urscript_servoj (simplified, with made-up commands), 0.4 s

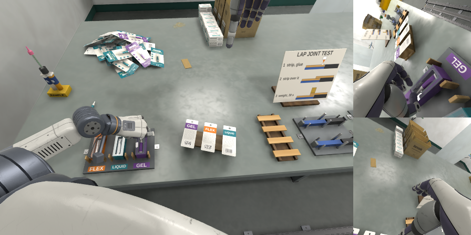R joints 115 7 -91 82 -102 86 -105, 583 68 402, 0 0 -100, 100 0 0, 96, tips 15 -12 123, 21 106 124, 4 106 125, -13 107 122, -28 104 102. L joints -32 54 9 131 62 -47 -46, 374 289 49, 33 10 -94, -46 89 -7, 7, tips 17 -32 106, 18 -62 108, 7 -44 73, -10 -41 63, -22 -40 58. Torso joints 716. Base. Camera 118 30 619, 55 24 -80, 40 -92 0
right: servoj([2.0031, 0.1291, -1.5922, 1.4225, -1.7731, 1.4925, -1.8372])
right: rq_move(0)
right: set_thumb([0.015, -0.012, 0.123])
right: set_index([0.021, 0.106, 0.124])
right: set_middle([0.004, 0.106, 0.125])
right: set_ring([-0.013, 0.107, 0.122])
right: set_little([-0.028, 0.104, 0.102])
left: servoj([-0.5606, 0.9446, 0.1595, 2.2843, 1.0735, -0.8200, -0.8032])
left: rq_move(238)
left: set_thumb([0.017, -0.032, 0.106])
left: set_index([0.018, -0.062, 0.108])
left: set_middle([0.007, -0.044, 0.073])
left: set_ring([-0.010, -0.041, 0.063])
left: set_little([-0.022, -0.040, 0.058])
set_torso([0.716])
set_base([0.000, 0.000, 0.0000])

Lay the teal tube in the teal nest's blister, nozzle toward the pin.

right: servoj([2.0030, 0.1277, -1.5924, 1.4207, -1.7731, 1.4925, -1.8378])
left: servoj([-0.6282, 1.0401, 0.3674, 2.2147, 1.3542, -0.8661, -0.9046])
left: set_thumb([0.018, -0.031, 0.106])
left: set_index([0.018, -0.063, 0.108])
left: set_middle([0.007, -0.044, 0.074])
left: set_ring([-0.010, -0.041, 0.066])
left: set_little([-0.021, -0.039, 0.058])
